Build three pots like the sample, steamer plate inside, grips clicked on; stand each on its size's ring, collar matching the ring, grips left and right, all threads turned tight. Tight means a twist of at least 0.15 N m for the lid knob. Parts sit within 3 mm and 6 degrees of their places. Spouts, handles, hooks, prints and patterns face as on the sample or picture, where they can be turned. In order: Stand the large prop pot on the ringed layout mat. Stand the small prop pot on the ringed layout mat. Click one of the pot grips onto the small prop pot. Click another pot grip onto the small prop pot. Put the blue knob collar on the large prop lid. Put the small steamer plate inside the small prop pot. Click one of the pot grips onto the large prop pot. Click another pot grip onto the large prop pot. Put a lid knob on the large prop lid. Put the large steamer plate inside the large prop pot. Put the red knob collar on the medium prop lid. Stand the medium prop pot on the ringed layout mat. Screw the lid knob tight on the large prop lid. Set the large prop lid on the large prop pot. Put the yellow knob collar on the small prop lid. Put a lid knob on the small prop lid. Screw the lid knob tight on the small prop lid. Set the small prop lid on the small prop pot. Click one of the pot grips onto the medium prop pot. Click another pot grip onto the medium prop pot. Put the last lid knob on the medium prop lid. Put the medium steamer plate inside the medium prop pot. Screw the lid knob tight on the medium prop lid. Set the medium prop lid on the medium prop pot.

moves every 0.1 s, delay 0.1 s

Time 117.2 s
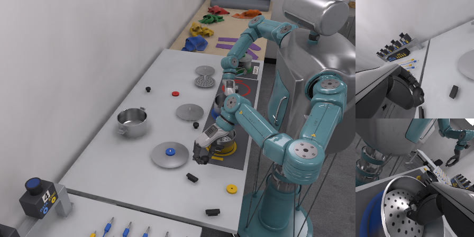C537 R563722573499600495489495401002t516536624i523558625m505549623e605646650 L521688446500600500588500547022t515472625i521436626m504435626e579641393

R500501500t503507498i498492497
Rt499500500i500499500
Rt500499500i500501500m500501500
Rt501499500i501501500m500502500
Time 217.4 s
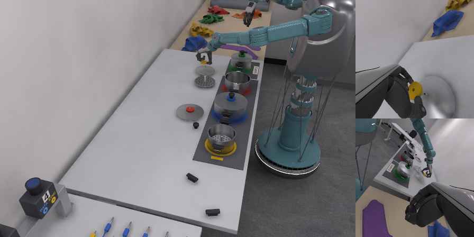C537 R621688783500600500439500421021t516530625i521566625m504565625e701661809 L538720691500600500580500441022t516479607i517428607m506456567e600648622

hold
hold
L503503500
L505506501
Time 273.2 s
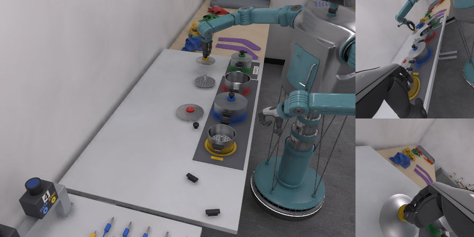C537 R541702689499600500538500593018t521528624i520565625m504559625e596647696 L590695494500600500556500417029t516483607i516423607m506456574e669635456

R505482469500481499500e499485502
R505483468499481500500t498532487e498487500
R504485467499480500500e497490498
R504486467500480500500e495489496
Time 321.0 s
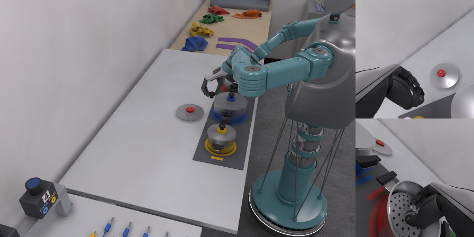C537 R583721637496600500404497528026t515526624i521567625m504567625e661662680 L536688553500600500600500498021t515472624i522436625m504436626e560630480

R500470501 L490511509500491500500e491499519
R503469505 L487514512500488500500e489502525
R508474511500501499500 L484515514500487500500e490507527
R515478521500502499500 L484517515500487500500e491509527
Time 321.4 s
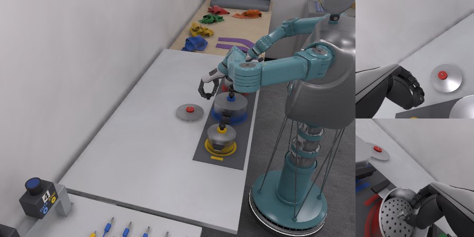C537 R583710638496600500404496528026t515526624i521567625m504567625e661658683 L532693557500600500599500510021t515472624i522436625m504436626e557631487

R522480530500502499500 L484517514500486501500e492508528
R527483537500502499500 L484517514500486501500e493509528
R528483540500502499500 L484516515500486501500e494508529
R529485540500502499500 L484516515500487500500
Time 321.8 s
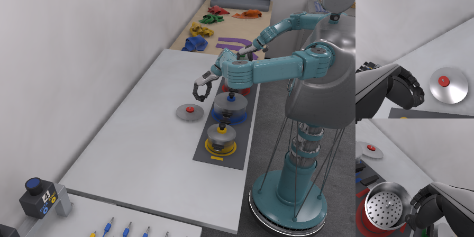C537 R592701649497600500405498531026t515526624i521567625m504567625e673650689 L525700563500600500595500530021t515472624i522436625m504436626e553635499

R530486540500502499500 L484517514500487500500
R530487541500502498500 L483516514500486500500
R529488541500502498500 L484516514500486501500
R526490537500502499500 L486515513500488501500
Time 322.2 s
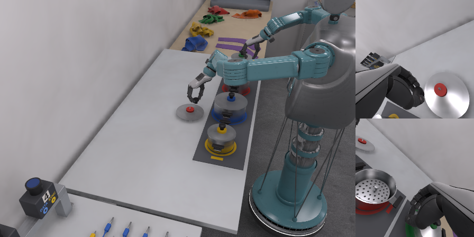C537 R604695666499600500406499534026t515526624i521567625m504567625e693643692 L518707569500600500587500549021t515472624i522436625m504436626e552639512

R522492531500502499500 L488513511500490500500
R516495522 L491509507501493500500
R509497513 L494506504501496501500
R504498506500501500500 L497502502500498501500
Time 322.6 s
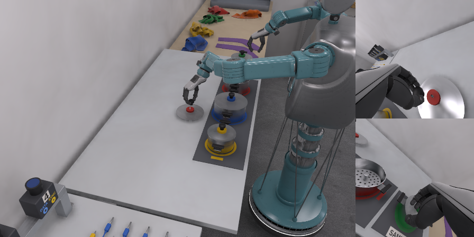C537 R614692680500600500407500536026t515526624i521567625m504567625e707638691 L513712574501600500579500561021t515472624i522436625m504436626e553643522

hold
R500500500
hold
hold
hold
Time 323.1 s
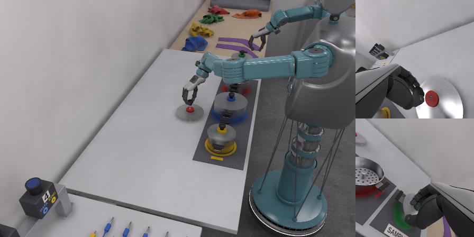C537 R615691681500600500407500537026t515526624i521567625m504567625e708638691 L513713574500600500578500563021t515472624i522436625m504436626e553644523

R500501500
hold
Lt502482495i498511496m501510496
hold
hold
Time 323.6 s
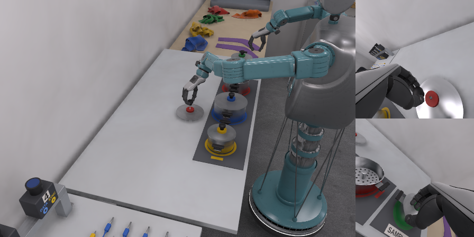C537 R615691681500600500407500537026t515526624i521567625m504567625e708638691 L513713574500600500578500563021t516472624i521436625m504436626e553644523

R500500499 L500503503
L500506506
L500508507
L500508506
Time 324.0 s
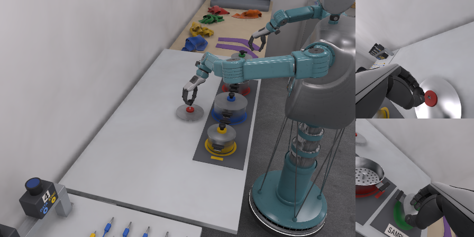C537 R615691681500600500407500537026t515526624i521567625m504567625e708638691 L513714576500600500578500563021t516472625i520436625m504437626e553644525

L500509504t500481494i500510497m501508496
L500509502
L500509500
L500509500
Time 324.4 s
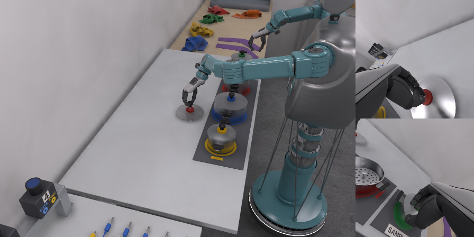C537 R615691681500600500407500537026t515526624i521567625m504567625e708638691 L513717577500600500578500563021t516472625i520436625m505437625e554647527

hold
hold
hold
L500503499t500478493i500512496m500509497
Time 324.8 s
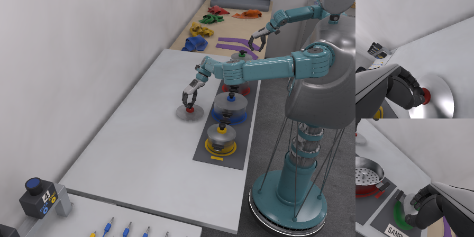C537 R615691681500600500407500537026t515526624i521567625m504567625e708638691 L513720577500600500578500563021t516472625i520436625m505437625e555648528

L500506500500504500500t500474491i500515495m500510496
L500505500500522500500m500511496e496494483
L500503500500541500500t501474491i499515495e494488466
L501503500500551499500
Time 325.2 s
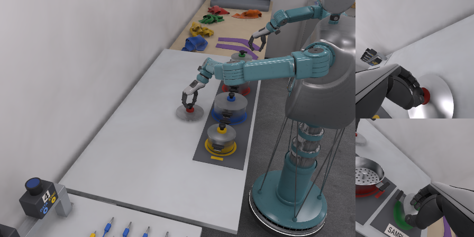C537 R615691681500600500407500537026t515526624i521567625m504567625e708638691 L513721578499600500589501546021t515472624i521437625m504436626e554647525

L501503500500554499500
L501503500500554500500e500489460
L501503499500553500500
L502503499500549500500
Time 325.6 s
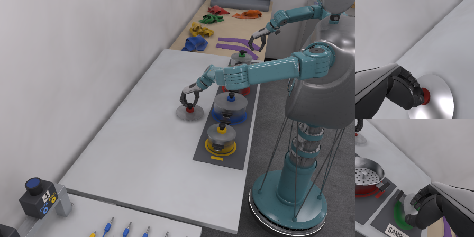C537 R615691681500600500407500537026t515526624i521567625m504567625e708638691 L513721578500600500596500472021t515472625i521437625m504437626e553642508

L502504499500545499500e501485487
L502504499500539499500e498481501
L501503499500531500500
L500503499500524500500e499495503
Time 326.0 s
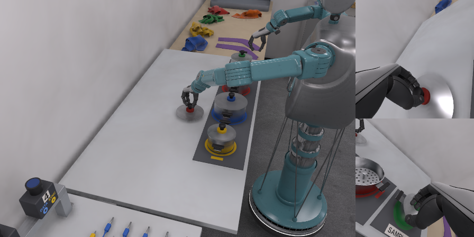C537 R615691681500600500407500537026t515526624i521567625m504567625e708637691 L513721578500600500563500422020t515472624i521437625m504436626e553636502

L500503499500521500500
L500503499500521500500e503521493
L500503499500524500500e505532492
L500503499500529500500e505537499
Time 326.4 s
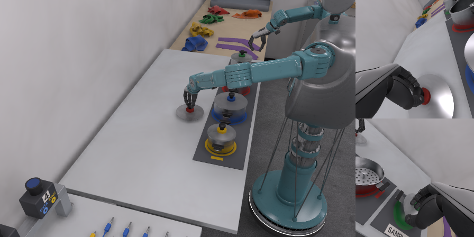C537 R615691681500600500407500537026t515526624i521567625m504567625e708638691 L513721578500600500535500406020t515472624i521437625m504437626e553637501

L500503499500534500500e505535509
L500503499500536499500
L500503498500539499500
L500503499500541500500
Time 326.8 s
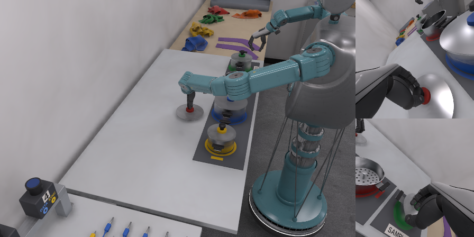C537 R615691681500600500407500537026t515526624i521567625m504567625e708638691 L513721577500600500488500401021t515472624i521437625m504437626e555650504

L501503499500530500500
hold
L501503500
R500500500 L501503500500501500500
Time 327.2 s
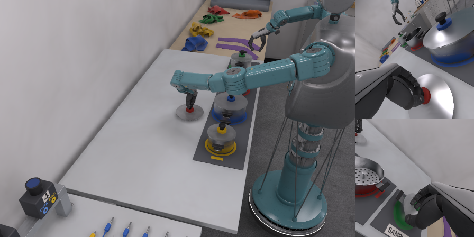C537 R615691681500600500407500537026t515526624i521567625m504567625e708638691 L513721577499600500456500410020t515472624i521437625m504437626e555653518

hold
hold
L501503500500498499500t502477492i499512496m500509496
L501503500500497499500t501490498i499505499m500504499
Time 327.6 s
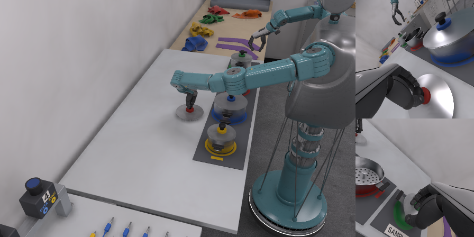C537 R615691681500600500407500537026t515526624i521567625m504567625e708638691 L513721577499600500456500410021t515472624i521437625m504437626e555653519

L501502500t500501500i500499500m501500500
L501501500499498500500t500501500m500499500
L500501500499494500500t500501500i500498500m500498500
L498500500500486500500t500501500i500498500m500498500
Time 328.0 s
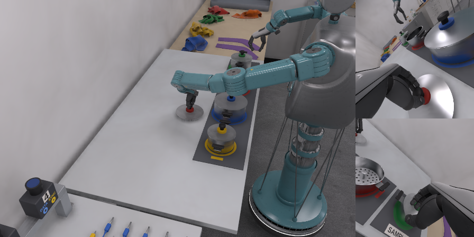C537 R615691681500600500407500537026t515526624i521567625m504567625e708638691 L513721577500600500460500408025t515475625i521435625m504435626e555653517

L498500499500471500500t500504500i500495500m500495500
L498500499500458500500t501507499i500491500m500492499e500485456
L501500500501459500500t500505499i500493500
L502499500501466500500t500502500i500497500
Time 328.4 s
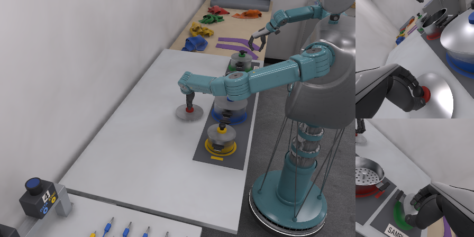C537 R615691681500600500407500537026t515526624i521567625m504567625e708638691 L512721577500600499504499400037t515479624i521428625m504428625e555650505

L501499501501471500500m500499500
L500500501501473500500
L501500500500473499500t500499500
L501500500500472499500e501502496
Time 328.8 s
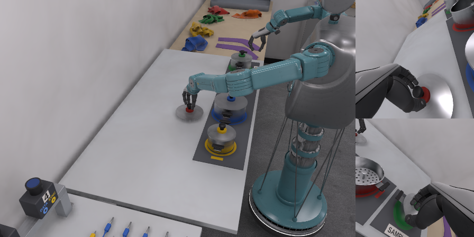C537 R615691681500600500407500537026t515526624i521567625m504567625e708638691 L513721577500600499544500410039t515480624i521426625m504426625e555643498

L500500501500472500500e504516495
L499500500500470501500e505524498
L498499500500461501500
L499500500501451500500
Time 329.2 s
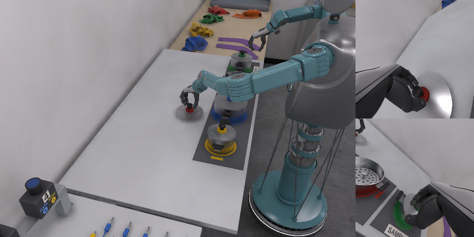C537 R615691681500600500407500537026t515526624i521567625m504567625e708638691 L513721577500600499577499437039t515480624i521426625m504426625e556647497

L499500501501446501500
L499500500500448501500
L500500500499467501500
L500500500499487500500
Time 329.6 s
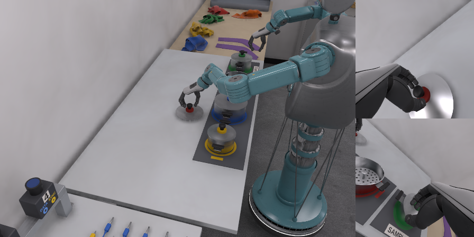C537 R615691681500600500407500537026t515526624i521567625m504567625e708638691 L513721577500600501600500504039t515480624i521426625m504426625e556655507

L500500500
hold
L500501500500499500500t500497500i500502500m500502500
L499500500500493500500t500495500i500504500m500505500
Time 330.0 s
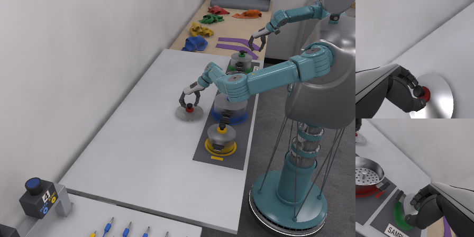C537 R615691681500600500407500537026t515526624i521567625m504567625e708638691 L513721577500600500600500509038t515480624i521426625m504426625e556655510

L498500500500483500500t500495500i500504500
L499500500500468500500t500496500i500504500m500505500
L500501500500458500500t500496500i500504500m500505500e503506541
L501501501499463500500t500496500i500504500m500505500
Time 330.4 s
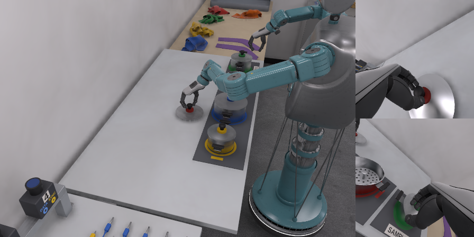C537 R615691681500600500407500537026t515526624i521567625m504567625e708638691 L512721577500600500591500541028t515474624i521431625m504432625e556657516

L500499501499476500500t500501500i500504500m500505500
L500500500500488500500i500499500m500502500
L500500499500495500500t501489498i500505499m500502499
Lt503478494i499511497m500504498
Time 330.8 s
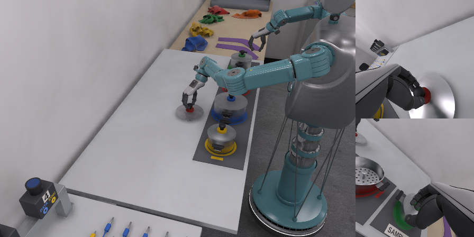C537 R615691681500600500407500537026t515526624i521567625m504567625e708638691 L512721577500600500574500567025t515475625i521433625m504436625e558659527

Lt503473491i499516495m500507497
Li499517494m500508496
L500500500500502500500i499518494m501509496
L500502500
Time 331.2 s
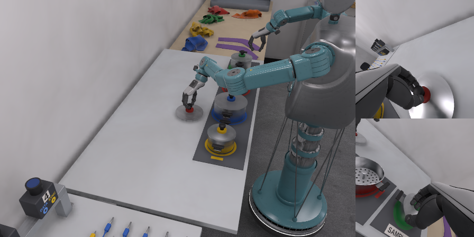C537 R615691681500600500407500537026t515526624i521567625m504567625e708638691 L513721577500600500574500568020t515471624i521434625m504437625e558659528

L500503500500504500500
L499503500500522500500
L499503500500542500500
L500503499500552500500e495490449
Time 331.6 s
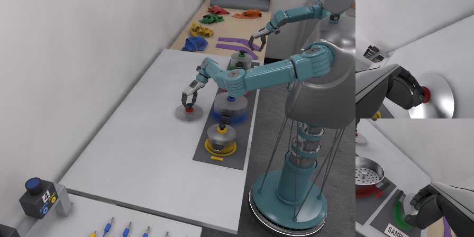C537 R615691681500600500407500537026t515526624i521567625m504567625e708638691 L512721577500600500587500550021t515471624i521434625m504437624e557658524

L501503499500555499500
L501503499500555499500
L501503499500555499500e501486463
L501503499500551500500
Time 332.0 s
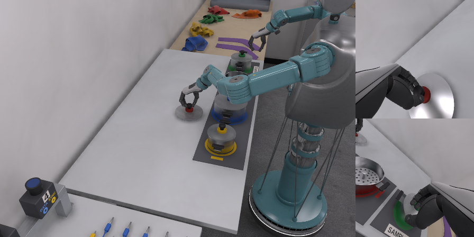C537 R615691681500600500407500537026t515526624i521567625m504567625e708638691 L512721577500600500597500475020t515471624i521434625m504437624e556654505

L502503499500547500500e499483483
L502503499500542499500
L500503499500536499500
L499503499500532500500t501476491i500518494m500508497
